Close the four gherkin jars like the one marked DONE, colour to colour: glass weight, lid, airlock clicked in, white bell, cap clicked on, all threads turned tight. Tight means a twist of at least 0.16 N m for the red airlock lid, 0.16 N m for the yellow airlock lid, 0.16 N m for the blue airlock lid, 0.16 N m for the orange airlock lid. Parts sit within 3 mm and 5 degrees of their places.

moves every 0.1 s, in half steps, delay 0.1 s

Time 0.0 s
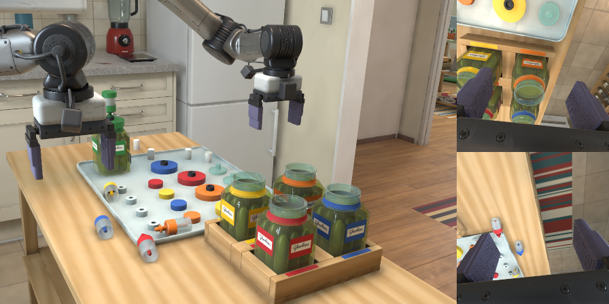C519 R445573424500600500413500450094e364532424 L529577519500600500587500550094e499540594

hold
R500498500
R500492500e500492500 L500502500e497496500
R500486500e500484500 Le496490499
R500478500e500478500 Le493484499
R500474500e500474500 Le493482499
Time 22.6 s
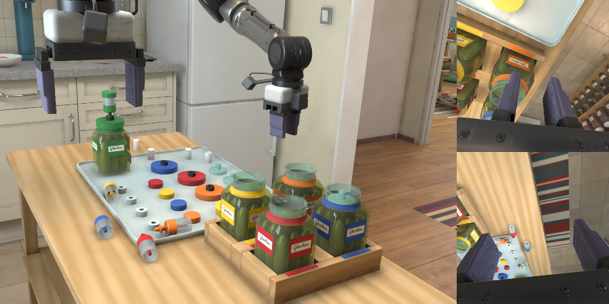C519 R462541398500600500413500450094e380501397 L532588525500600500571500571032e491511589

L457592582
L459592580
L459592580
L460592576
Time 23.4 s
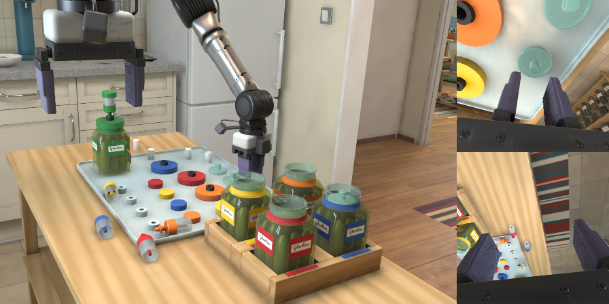C519 R461541398500600500413500450094e380501397 L518622553500600499571500571032e476517592

hold
hold
L500516500
L500532500
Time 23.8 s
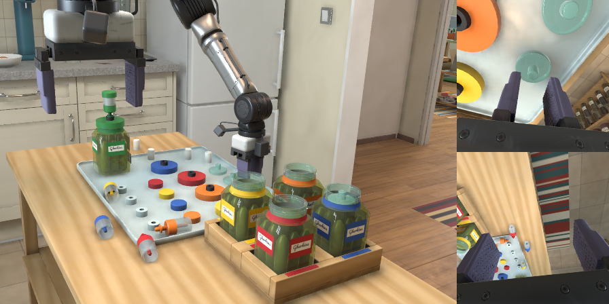C519 R462541398500600500413500450094e380501397 L518624553500600500571500571032e476518591

L499538499
L501534499501500499479
L501522501
L500510500
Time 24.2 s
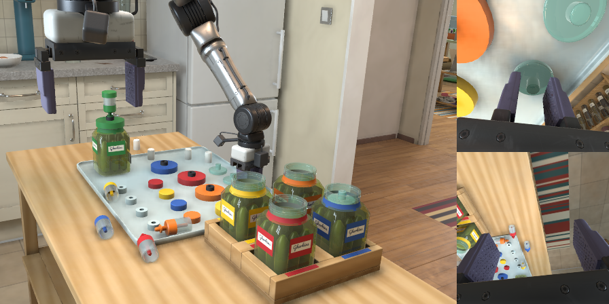C519 R462541398500600500413500450094e380501397 L518630553500600500571500571032e476522586

hold
hold
hold
L500500500
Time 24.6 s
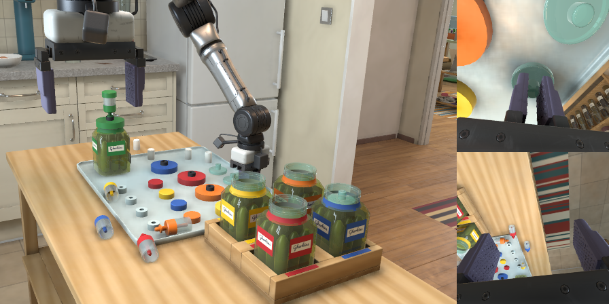C519 R462541398500600500413500450094e380501397 L518630553500600500571499571014e476522586

hold
L500500500500500500495
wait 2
L500464497
L501426490
L507398473
L509388446
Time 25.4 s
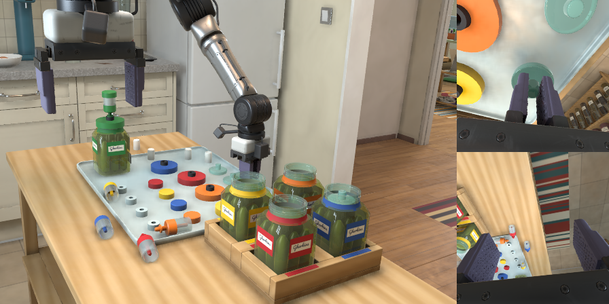C519 R462541398500600500413500450094e380501397 L519614549501600500571499571014e476515593

L512394418
L513404402
L516416391
L516428385
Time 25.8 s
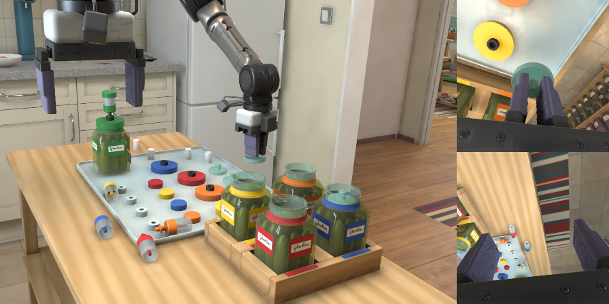C519 R461541398500600500413500450094e380501397 L521597532501600500571499571014e482513593

L516438380
L517444376
L517450373
L517456370
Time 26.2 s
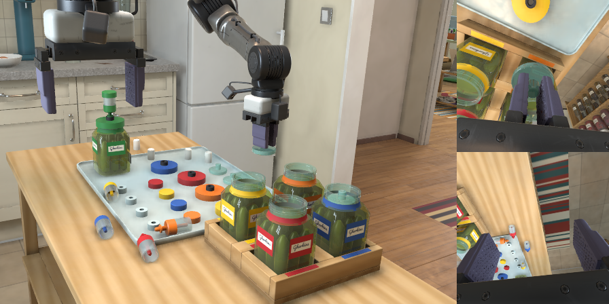C519 R462541398500600500413500450094e380501397 L525584503501600500571499571014e492520579

L517464370
L519472369499500501500
L517480367e523536376
L516490366
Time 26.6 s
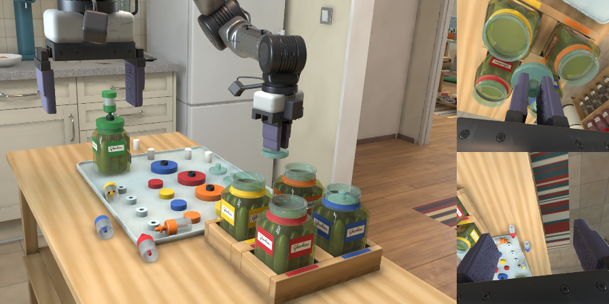C519 R462541398500600500413500450094e380501397 L529578475500600500571500571014e499528555

L516510371
L516528385
L509544424
L504550462
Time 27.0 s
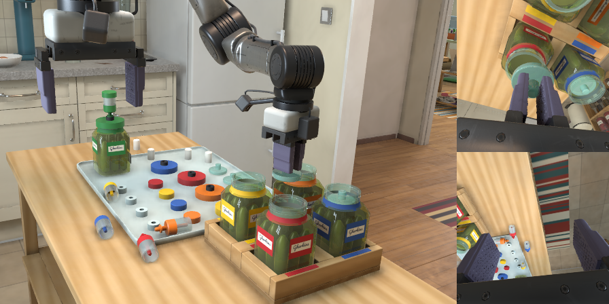C519 R462541398500600500413500450094e380501397 L531585454500600500571500571014e500531531

L501536490
L501514501
hold
hold
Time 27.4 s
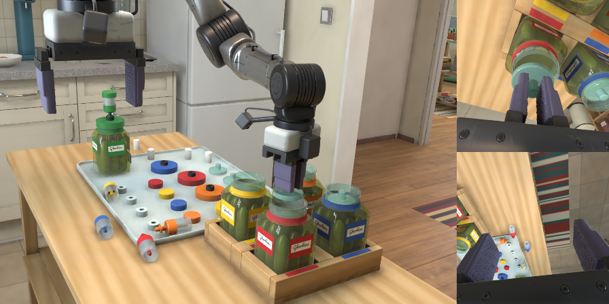C519 R462541398500600500413500450094e380501397 L531588454500600500571500571014e499532528

hold
L500500500
L501510501
L503528503
L503542503
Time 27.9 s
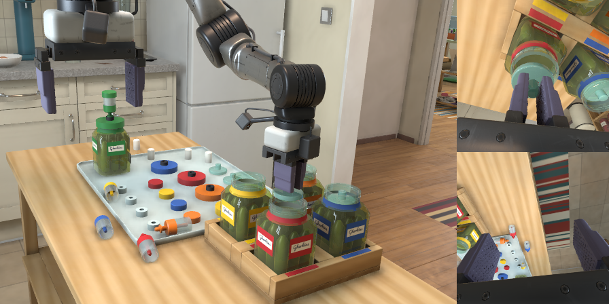C519 R462541398500600500413500450094e380501397 L531590454500600500571500571014e499532528

L501546501
L500538500
L500522500
L500508500500500500510
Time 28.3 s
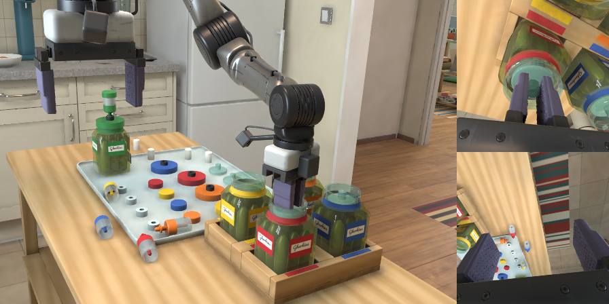C519 R461541398500600500413500450094e380501397 L532598455500600500571500571014e497533526

L500502500500500500506
hold
hold
hold
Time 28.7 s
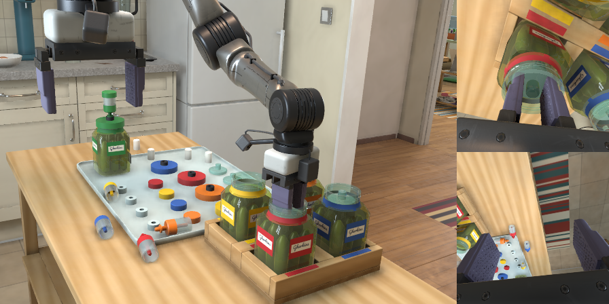C519 R462541398500600500413500450094e380501397 L532599455500600500571500571021e497533526

hold
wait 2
L500470503
L499442510500500500511
L494434537
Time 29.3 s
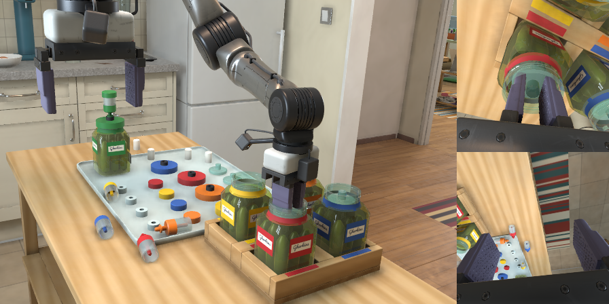C519 R461541398500600500413500450094e380501397 L531595455500600500571500571020e498532529

L486448568
L479472600
L476492620
L474508630
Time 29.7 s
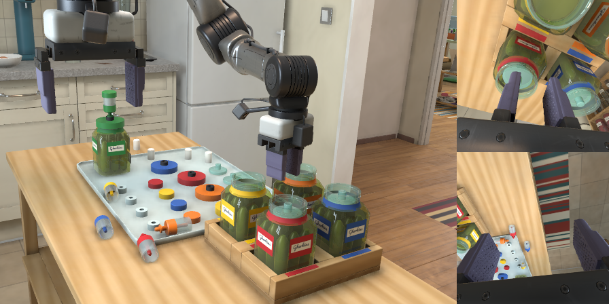C519 R462541398500600500413500450094e380501397 L528586470500600500571500571031e497530549

L473518629
L473524626
L474528624
L474532624
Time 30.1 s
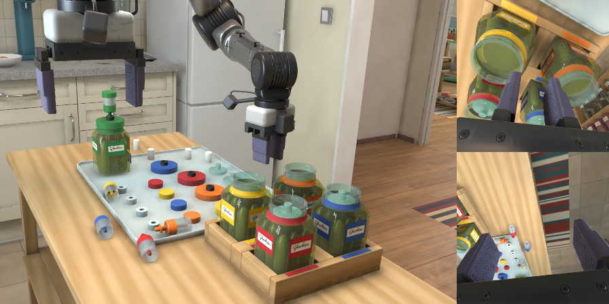C519 R461541398500600500413500450094e380501397 L522590500500600500571500571031e491524573

L476534623
L476536623
L474538622
L474542622
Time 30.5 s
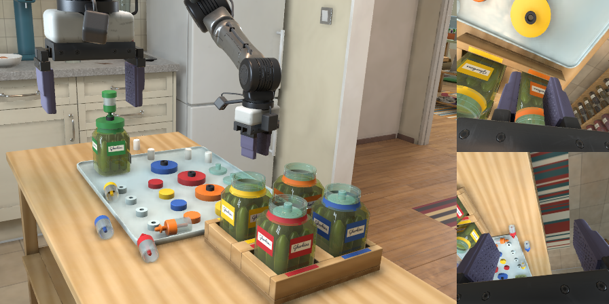C519 R462541398500600500413500450094e380501397 L518597523500600500571500571031e484514591

L473546620
L476548617
L476552617
L477556616
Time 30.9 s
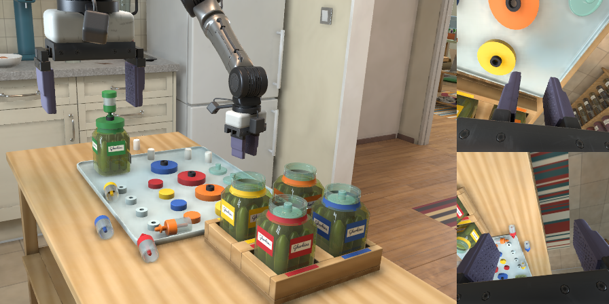C519 R461541398500600500413500450094e380501397 L512606548500600500571500571031e476507601

L477558610
L481560589
L486556565
L493536533
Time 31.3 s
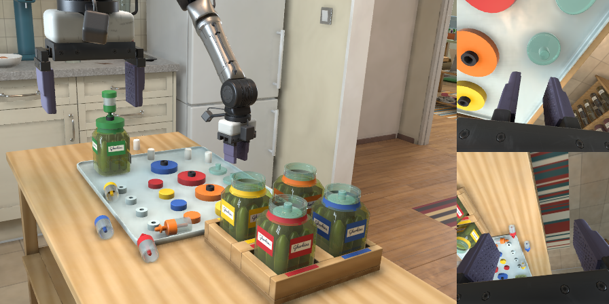C519 R461541398500600500413500450094e380501397 L508620570500600500571500571031e473507602

L497512511501500499500
L500500500
hold
L500502500
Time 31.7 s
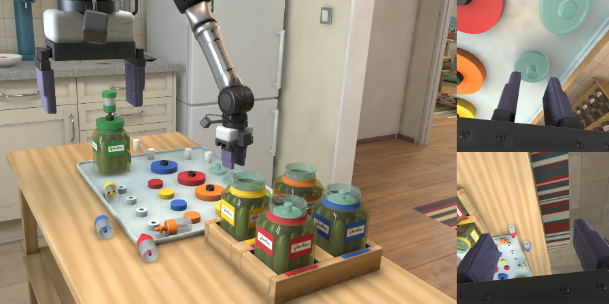C519 R461541398500600500413500450094e380501397 L507622572500600500571500571031e472508601

L501516499
L499532499
L500538497
L499534499500500500479
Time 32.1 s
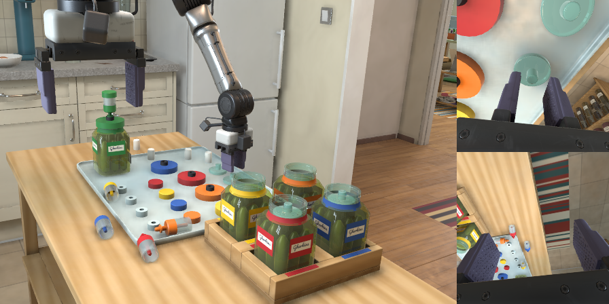C519 R462541398500600500413500450094e380501397 L507626572500600500571500571031e473512598

L500522500
L500510500
hold
L500500500
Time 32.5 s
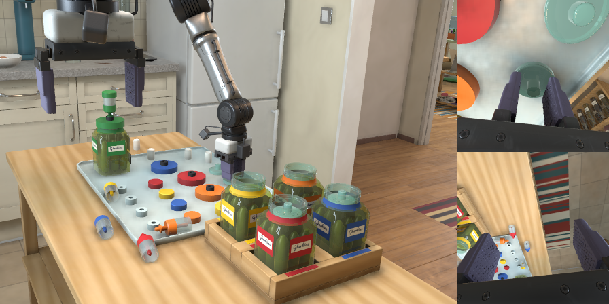C519 R462541398500600500413500450094e380501397 L507630572500600500571500571017e473514596

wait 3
L500500500500500500495
hold
hold
L501468499
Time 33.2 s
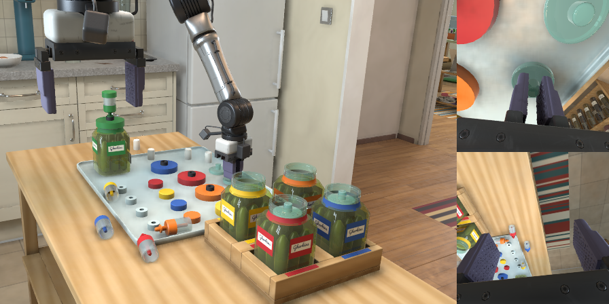C519 R462541398500600500413500450094e380501397 L507630571500600500571500571014e473514596

L503434494
L513408479
L524400453
L534402429e524464518
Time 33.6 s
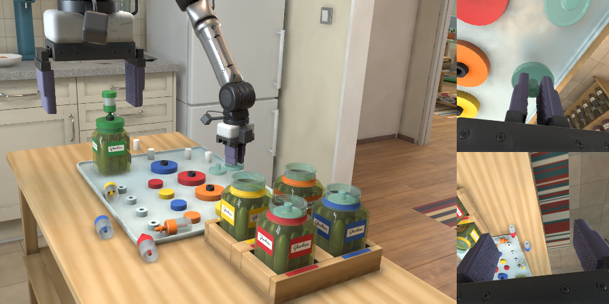C519 R461541398500600500413500450094e380501397 L510611565500600500571499571014e474504604

L543414418e531480503
L546426410
L548434401
L550444397
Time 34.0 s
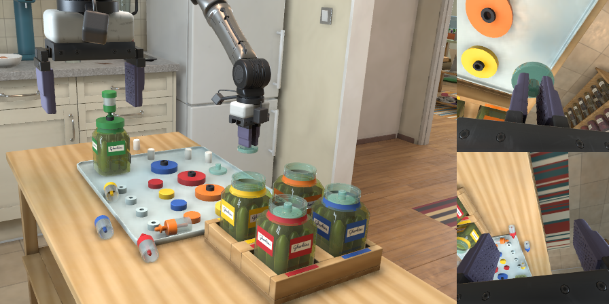C519 R462541398500600500413500450094e380501397 L519597548500600500571499571014e482502602

L551450395
L553456394
L554462393
L554468390
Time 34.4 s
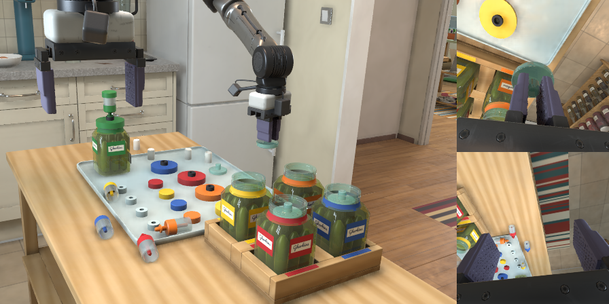C519 R462541398500600500413500450094e380501397 L531587523500600500571500571014e494507591

L555474391
L553484394
L548496404
L531514432
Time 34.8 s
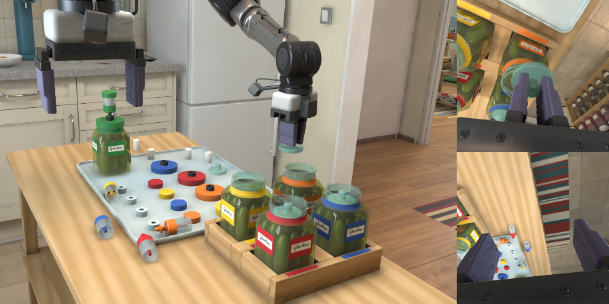C519 R462541398500600500413500450094e380501397 L542585502500600500571500571014e504514574

L516526465
L504522490
L501508499
hold
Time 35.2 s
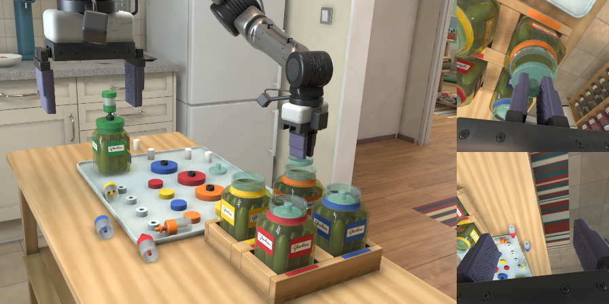C519 R462541398500600500413500450094e380501397 L543588500500600500571500571014e505518568

hold
L500518500
L500536500
L499548501
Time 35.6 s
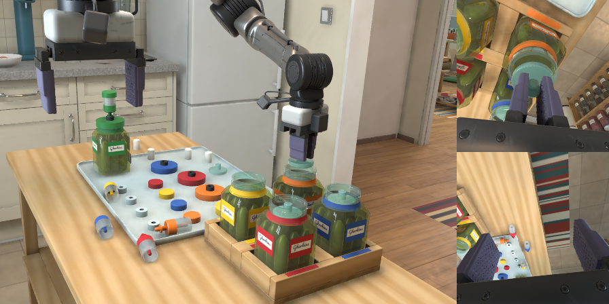C519 R461541398500600500413500450094e380501397 L543593500500600500571500571014e504519567

L500544500
L500530500
L500514500500500500510
L501504501500500500506
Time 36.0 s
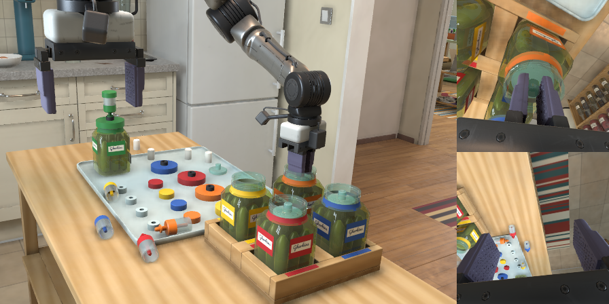C519 R461541398500600500413500450094e380501397 L543598500500600500571500571014e503521564

hold
hold
hold
hold
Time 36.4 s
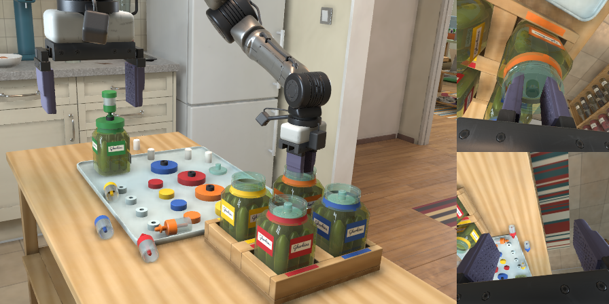C519 R462541398500600500413500450094e380501397 L543599500500600500571500571020e503521564

hold
hold
L497474500
L490450504500504500511
L465452524500520500500
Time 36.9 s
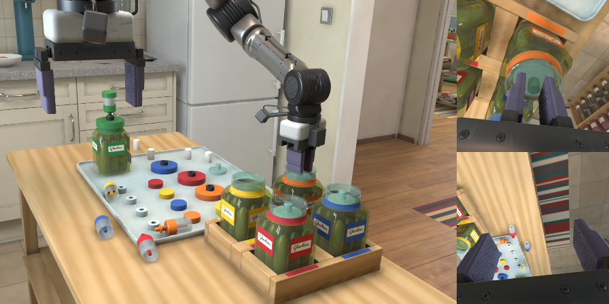C519 R461541398500600500413500450094e380501397 L542593500500600500571500570020e503519567

L433474546500538500500
L409494568500562500500
L405504580500578500500
L409512590501586501500
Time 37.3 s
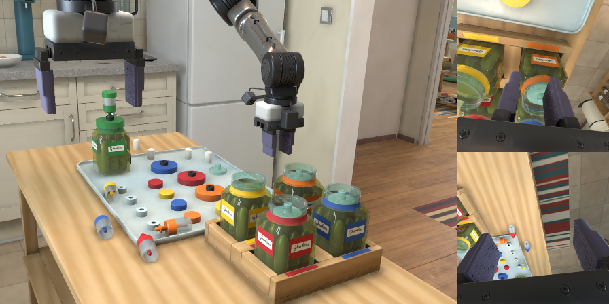C519 R462541398500600500413500450094e380501397 L523591515501600500596499529031e503509583

L413516597501584501500
L421520602500582503500e506428554
L429524607499582501500
L437528610500582500500
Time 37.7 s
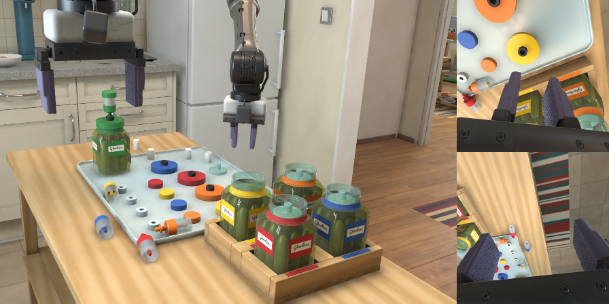C519 R461541398500600500413500450094e380501397 L509595534500600500597500476031e504493594

L446530613500580500500
L454534616500580500500
L463538619500580500500
L470542620501582499500
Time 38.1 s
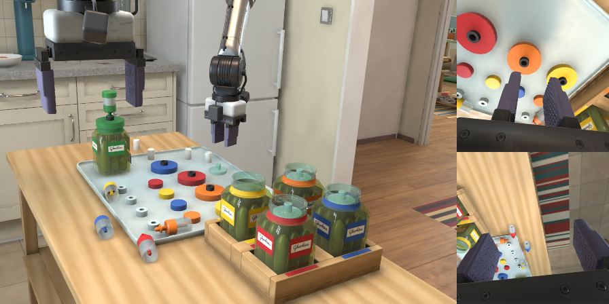C519 R462541398500600500413500450094e380501397 L498603561500600499561499421031e506484598

L480548619501584499500
L488554616501582501500
L495562609501574501500
L501566583500554500500
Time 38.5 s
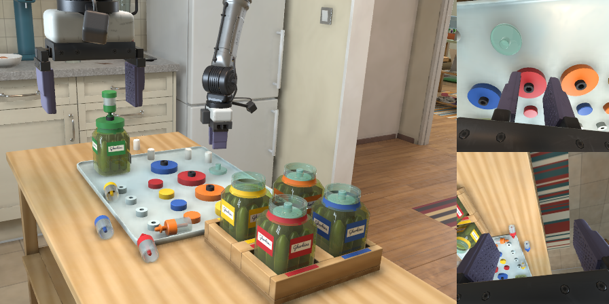C519 R462541398500600500413500450094e380501397 L496615585500600500510500400031e504487598

L501564555500532500500
L503540525501514499500
hold
hold
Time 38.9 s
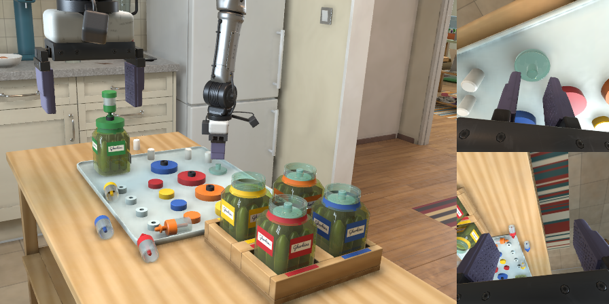C519 R462541398500600500413500450094e380501397 L496622590500600500499500400031e500494597

hold
L500518500
L501534501500500500500
L500540497
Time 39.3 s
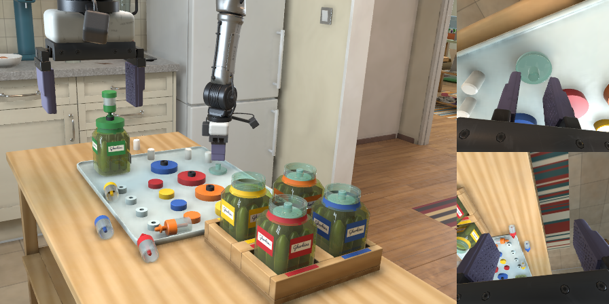C519 R462541398500600500413500450094e380501398 L496625590500600500500500400031e499497596

L501532499500500500479
L500522500
L501510501
hold
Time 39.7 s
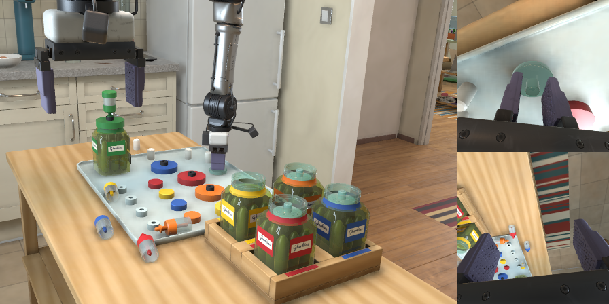C519 R461541398500600500413500450094e380501397 L496630590500600500500500400015e497502593

hold
L500500500
hold
L500500500500500500495
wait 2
L501478493
L503454480
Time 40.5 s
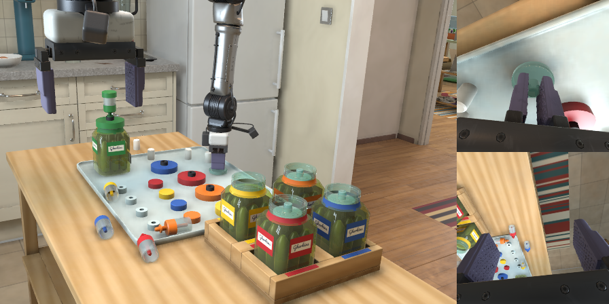C519 R461541398500600500413500450094e380501397 L496629589500600500500500400015e498501594

L511442446
L516440411
L520442384e561460473
L522442380
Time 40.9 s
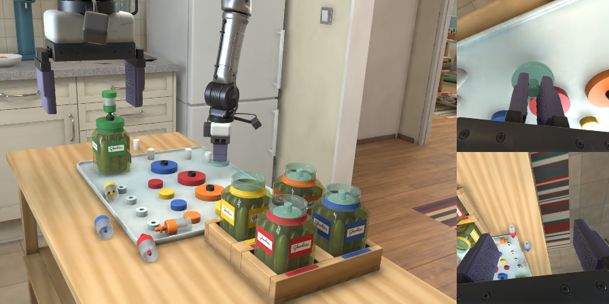C519 R462541398500600500413500450094e380501397 L499616573500600500500500400015e509491592

L520444378
L522444377
L520446376
L522448377
